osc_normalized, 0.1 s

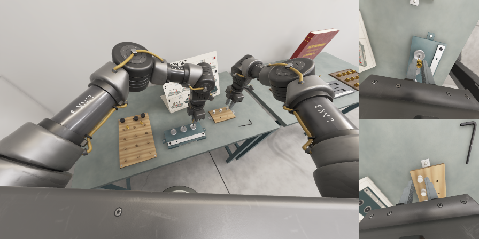R 677 -308 57, 0 0 -100, -94 -33 0, 29. L 515 -68 96, 1 0 -100, -94 -33 -1, 14. Base. Camera 123 2 643, 59 2 -81, 3 -100 0

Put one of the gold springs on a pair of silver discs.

[0.000, 0.000, 0.000, 0.000, 0.000, 0.000, 0.47, 0.001, 0.002, -0.007, 0.000, 0.000, 0.000, 1.00, 0.000, 0.000, 0.000]
